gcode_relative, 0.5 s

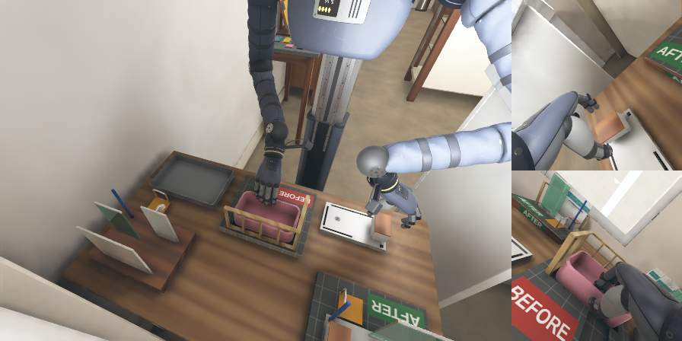R 381 -29 879, 33 10 -94, 90 27 34, 3, tips 15 37 124, 20 56 125, 4 53 125, -13 51 122, -28 53 109. L 302 293 915, -14 -2 -99, 11 -99 0, 74, tips 15 -2 125, 24 -91 125, 6 -91 125, -10 -40 66, -22 -39 59. Base. Camera 784 135 1487, -60 -33 -73, -47 88 -1

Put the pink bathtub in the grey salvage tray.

T1 G91 G1 X-0.4 Y-2.1 Z28.4 A0.0 B0.0 C0.0 S0.0
T1 M100 (index) 0.5 -1.2 -0.1
T1 M100 (middle) 0.7 -1.2 0.1
T1 M100 (ring) 0.7 -1.0 -1.1
T1 M100 (little) -0.2 -1.1 0.1
T2 G91 G1 X0.0 Y0.0 Z0.0 A0.0 B0.0 C0.0 S73.9
